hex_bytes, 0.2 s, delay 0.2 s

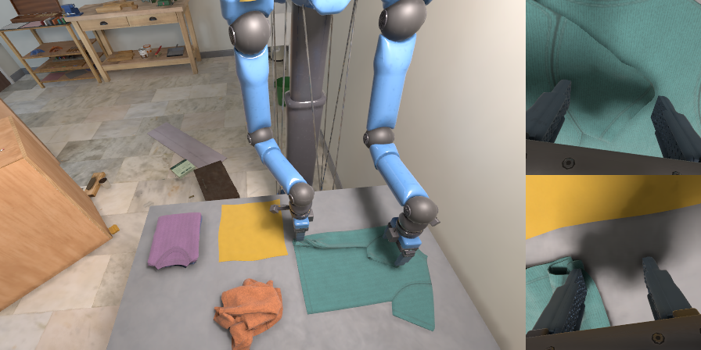R 82 824 471, 0 100 3, -6 -3 100, 61. L 390 797 373, 0 100 -1, 6 -1 -100, 86. Base. Camera 1643, -5 73 68, 100 6 0

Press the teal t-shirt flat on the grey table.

7FE7F27BA8008008005BA8008097F4814800800167800800800
